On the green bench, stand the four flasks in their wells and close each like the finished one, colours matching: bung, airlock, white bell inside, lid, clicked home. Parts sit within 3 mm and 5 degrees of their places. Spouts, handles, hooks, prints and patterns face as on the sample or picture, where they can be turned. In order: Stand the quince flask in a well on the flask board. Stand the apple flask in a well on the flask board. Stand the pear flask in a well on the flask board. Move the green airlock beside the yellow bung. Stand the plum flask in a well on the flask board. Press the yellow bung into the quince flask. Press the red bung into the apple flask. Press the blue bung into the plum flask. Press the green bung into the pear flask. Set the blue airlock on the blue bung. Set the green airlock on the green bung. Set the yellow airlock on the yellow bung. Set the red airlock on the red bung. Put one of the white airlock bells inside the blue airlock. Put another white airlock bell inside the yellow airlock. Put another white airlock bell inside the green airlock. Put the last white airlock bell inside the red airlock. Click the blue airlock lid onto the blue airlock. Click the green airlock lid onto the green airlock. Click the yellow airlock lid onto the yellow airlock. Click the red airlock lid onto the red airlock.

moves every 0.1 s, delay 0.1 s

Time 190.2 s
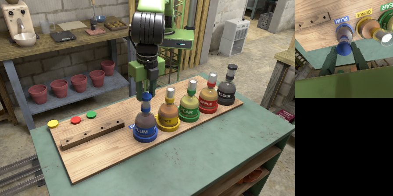C535 R499614410499600499583502556040e512522522

hold
R500510500
R500502500
R500498500
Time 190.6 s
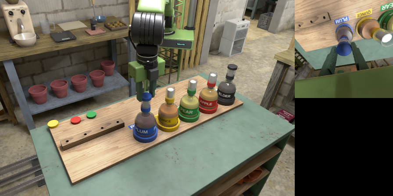C535 R499614410499600499583501556039e512522522

R500496500
R500495500
hold
hold
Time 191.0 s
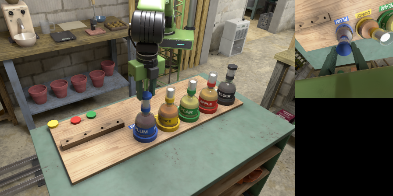C535 R499613410499600500583501556039e512522522

hold
R500503500
R500506500500500500515
R500505500
hold
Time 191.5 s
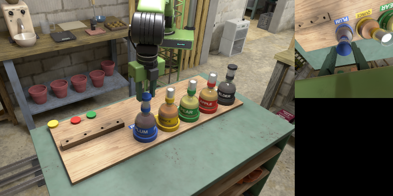C535 R499614410499600500583501556047e512522522

R500500500
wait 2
R500496500
R500491500
R500488500
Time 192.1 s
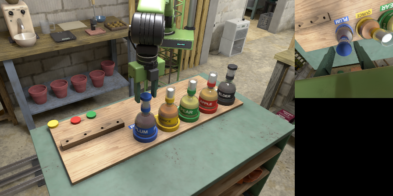C535 R499614410499600500583501556054e512522522

R500489500
R500493500
R500497500500500499460
R500501500500500499460
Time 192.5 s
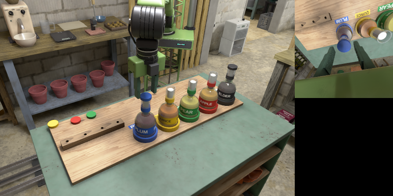C535 R499609410499600500583501556054e512521523

R500503500500500499461
R501506500
R500507500
R500506500
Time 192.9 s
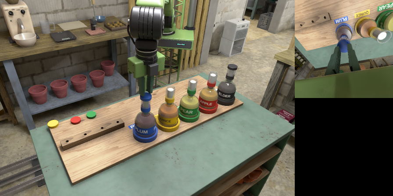C535 R499610410500600500583500556014e511522523

R500504500
R500503500
R500503500
R500503500
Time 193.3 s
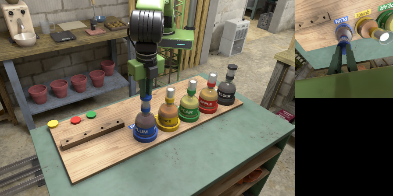C535 R499612410500600500583500556013e511522522

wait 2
R500508500
R500512500
R500517500
R500521500
R500522500
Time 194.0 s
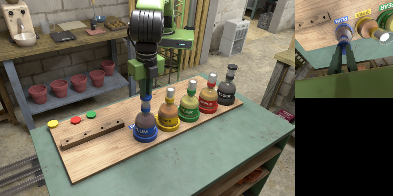C535 R499612410500600499583501556013e511522522

R500520500
R500514500
R500508500
R500506500
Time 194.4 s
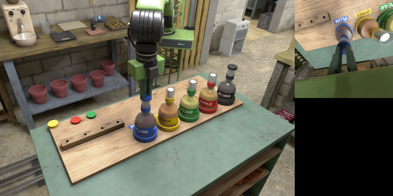C535 R499613410500600499583501556013e511522522

R500504500
hold
hold
R500494500500500500540
R498485501501500500540
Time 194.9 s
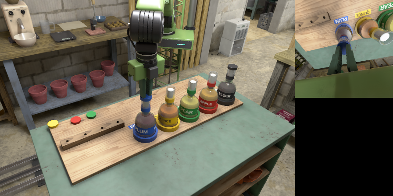C535 R499612410500600499583500556013e511522522

R491482505500500500540
R481489508500500500534
R470503513
R462517516
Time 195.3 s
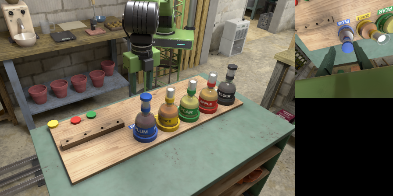C535 R494607413500600500583500556056e509519524

R458524518
R458526518
R459527518
R458527518
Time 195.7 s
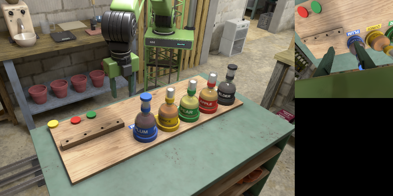C535 R476617420500600500583500556057e499517527

R458526518
R458527519
R459527519
R460527518
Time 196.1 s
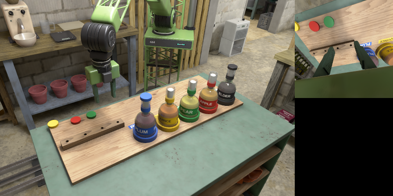C535 R458629428500600500583500556057e489518529

R462530516
R467532514
R478528510
R489521505
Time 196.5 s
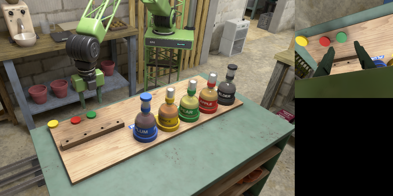C535 R443641434500600500583500556057e478522530

R496512501
hold
hold
hold
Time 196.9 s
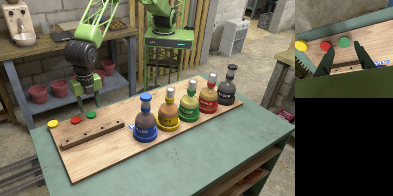C535 R441646435500600500583500556057e476525529

R501508501
R501516501500500501500
R501519501
R501516500
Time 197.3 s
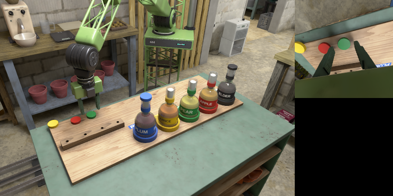C535 R441650435499600500583501556057e476526528

R500513500
R500511500500500500491
R500507500
R499504500
